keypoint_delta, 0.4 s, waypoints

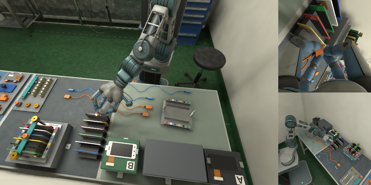R -187 574 269, -62 61 -49, -76 -61 21, 15, tips 0 -24 157, 9 0 150, 0 9 150, -24 0 156. Base. Camera 689, 0 84 54, 100 0 0

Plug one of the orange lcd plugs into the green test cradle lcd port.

R562496490529492471550508455t500521489i485500490m500485490r531500481
